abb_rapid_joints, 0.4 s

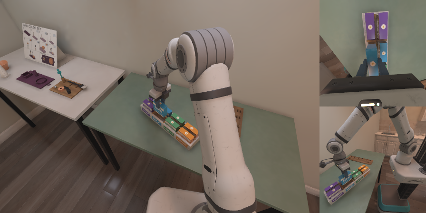R joints -26 37 96 -1 46 -28, 573 244 973, 1 0 -100, 80 -60 1, 29. Torso joints 558. Base. Camera 1 162 1588, 67 10 -74, 15 -99 0
MoveAbsJ [-25.6,37.3,96.1,-0.5,46.2,-27.5], vmax, fine, tool0;
g_MoveTo 29.2;
Set_torso [557.9];
Set_base [0.0,0.0,0.0];

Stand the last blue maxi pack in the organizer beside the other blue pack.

MoveAbsJ [-25.6,39.9,96.4,-0.4,43.7,-26.9], vmax, fine, tool0;
g_MoveTo 27.3;
